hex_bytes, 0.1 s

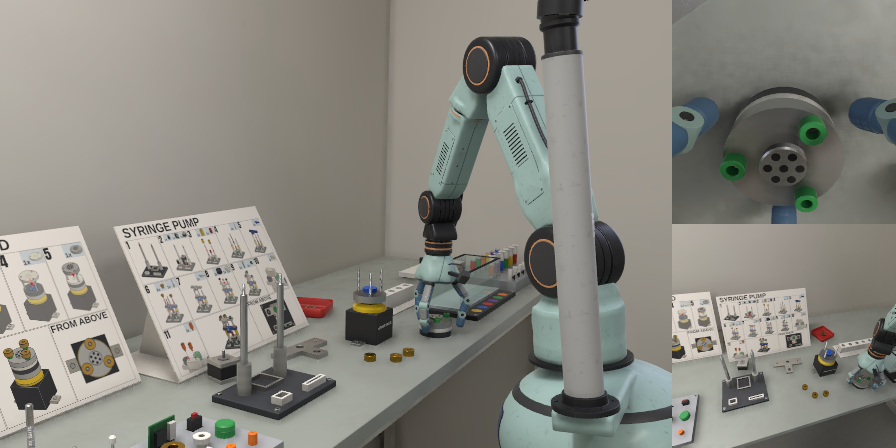R 225 411 1465, 0 100 0, -100 0 2, 88, tips 0 -52 147, 45 26 147, -45 26 147. Base. Camera 1340, 0 13 99, 100 -1 0

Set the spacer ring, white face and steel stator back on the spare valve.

80080182A800800800611800800800800800800800800800800800800
